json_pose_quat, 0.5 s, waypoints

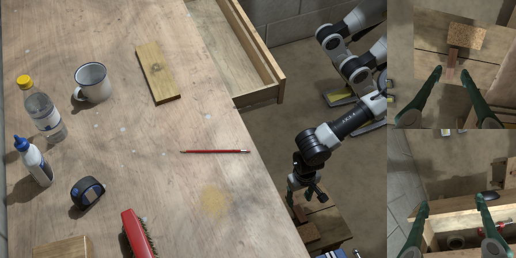R 581 -115 863, 0 0 -100, 0 100 0, 124. L 635 540 410, 0 1 -100, 100 3 0, 51. Camera 1074 1090 1731, -11 -59 -80, -95 30 -9
{"right": {"position": [0.581, -0.115, 0.863], "rotation": [0.000, 0.000, 1.000, 0.000], "gripper": 0.124}, "left": {"position": [0.635, 0.540, 0.410], "rotation": [0.004, -0.698, -0.716, -0.004], "gripper": 0.051}}

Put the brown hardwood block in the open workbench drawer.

{"right": {"position": [0.580, -0.115, 0.863]}, "left": {"position": [0.634, 0.539, 0.337], "rotation": [0.033, -0.697, -0.715, -0.036]}}
